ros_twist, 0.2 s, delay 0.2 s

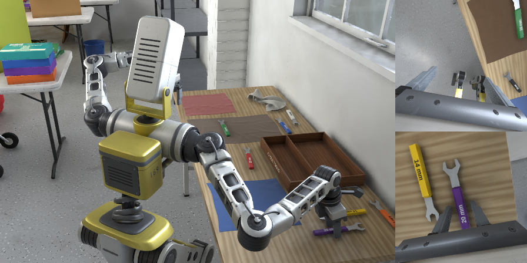R 157 -604 15, 16 -20 -97, -78 -62 0, 45. L 439 187 197, 0 0 -100, 0 -100 0, 110. Base. Camera -884 -681 866, 78 42 -47, 48 -88 0

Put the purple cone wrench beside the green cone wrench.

right_twist: {linear: {x: 0.000, y: 0.000, z: 0.000}, angular: {x: 0.00, y: 0.00, z: 0.00}}
right_gripper: {position: 0.000}
left_twist: {linear: {x: 0.000, y: 0.000, z: 0.000}, angular: {x: 0.00, y: 0.00, z: 0.00}}
left_gripper: {position: 0.110}
cmd_vel: {linear: {x: 0.000, y: 0.000}, angular: {z: 0.00}}
